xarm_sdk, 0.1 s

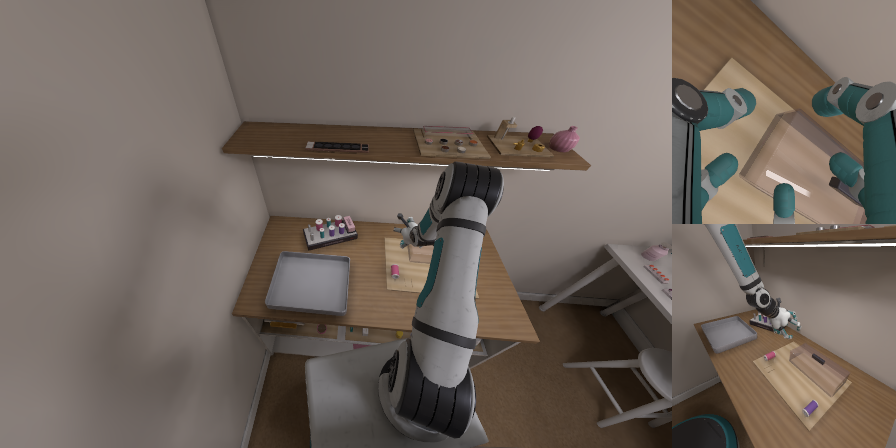R 654 -299 995, 65 -22 -73, -44 -89 -12, 75, tips 0 -45 147, 43 -14 147, 26 37 147, -27 37 147, -43 -14 146. Base. Camera 21 170 1822, 67 -13 -73, -19 -98 0
arm.set_servo_cartesian([654.1, -299.5, 994.6, -170.9, -42.5, -32.4])
arm.set_gripper_position(401)
arm.move_thumb(0.0, -45.3, 146.7)
arm.move_index(42.8, -13.7, 146.8)
arm.move_middle(26.5, 36.5, 146.6)
arm.move_ring(-26.6, 36.8, 146.5)
arm.move_little(-43.5, -14.0, 146.3)
base.move(0.0, 0.0, 0.0)

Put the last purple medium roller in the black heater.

arm.set_servo_cartesian([626.2, -343.2, 988.3, -171.0, -42.4, -33.3])
arm.move_thumb(0.0, -45.2, 146.7)
arm.move_index(42.9, -13.7, 146.7)
arm.move_middle(26.5, 36.4, 146.6)
arm.move_ring(-26.7, 36.9, 146.5)
arm.move_little(-43.6, -14.0, 146.2)
